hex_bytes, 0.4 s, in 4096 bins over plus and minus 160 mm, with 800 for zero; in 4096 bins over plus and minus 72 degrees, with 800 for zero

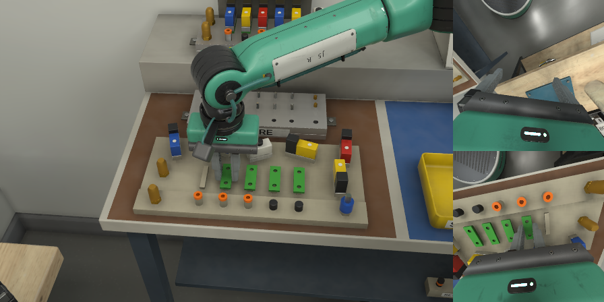R -30 622 551, 0 100 0, -99 0 11, 18. L -243 416 134, 0 100 0, -66 0 -75, 110. Base. Camera 636, -4 72 70, 100 5 0

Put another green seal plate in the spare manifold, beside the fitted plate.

7FD7FE75E800800800FFF800800800800800800000800800800
